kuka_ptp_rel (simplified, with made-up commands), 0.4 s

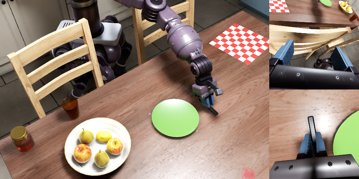R joints 89 35 117 35 98 50 -10, 773 -681 43, 27 -31 -91, -71 -71 3, 13. L joints 34 21 -9 140 -118 82 -4, 493 50 228, 25 -86 -44, -91 -37 20, 94. Torso joints 157. Camera 645 -1527 1068, -14 65 -75, 99 16 -5

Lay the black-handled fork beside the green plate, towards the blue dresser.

R: PTP_REL {A1 -1.60, A2 0.30, A3 0.27, A4 -2.17, A5 0.28, A6 -1.10, A7 1.26}
R: GRIP(0.0)
L: PTP_REL {A1 0.00, A2 0.02, A3 0.05, A4 0.00, A5 0.04, A6 0.00, A7 -0.01}
